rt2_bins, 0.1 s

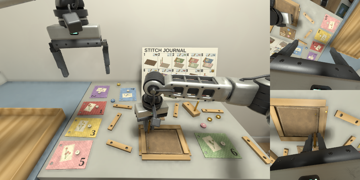R 415 -121 52, 0 1 -100, -7 100 1, 18. L 465 74 296, 0 0 -100, 0 100 0, 110. Base. Head -10 36. Camera 127 -15 453, 80 -14 -58, -17 -99 0

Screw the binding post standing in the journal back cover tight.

0 128 128 128 126 128 168 214 128 128 128 128 128 128 0 128 128 128 128 128
